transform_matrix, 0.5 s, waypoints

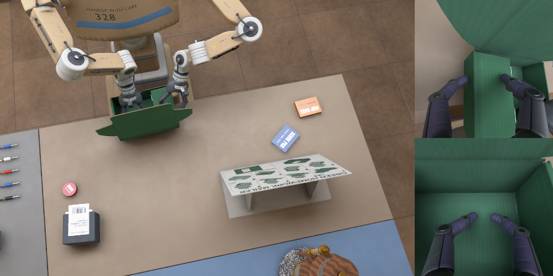R 396 -42 18, 61 1 -80, 1 -100 -1, 24, tips 0 -20 146, 0 20 146. L 395 110 76, 52 -39 -76, 6 -87 48, 61, tips 0 39 146, 0 -38 147. Base. Camera 1040 119 1545, -32 7 -94, 20 98 1
right matrix: 0.795 0.010 0.606 0.396 0.004 -1.000 0.012 -0.042 0.606 -0.007 -0.795 0.018; gripper: 0.024; thumb: 0.000 -0.020 0.146; index: 0.000 0.020 0.146
left matrix: 0.851 0.056 0.523 0.395 0.295 -0.874 -0.386 0.110 0.435 0.482 -0.760 0.076; gripper: 0.061; thumb: 0.000 0.039 0.146; index: 0.000 -0.038 0.147
base: 0.000 0.000 0.000

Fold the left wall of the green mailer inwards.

right matrix: 0.804 0.011 0.594 0.394 -0.002 -1.000 0.020 -0.042 0.595 -0.017 -0.804 0.009; gripper: 0.025; thumb: 0.000 -0.022 0.147; index: 0.000 0.019 0.148
left matrix: 0.844 0.060 0.532 0.394 0.204 -0.955 -0.216 0.109 0.495 0.291 -0.819 0.063; gripper: 0.052; thumb: 0.000 0.037 0.146; index: 0.000 -0.033 0.147
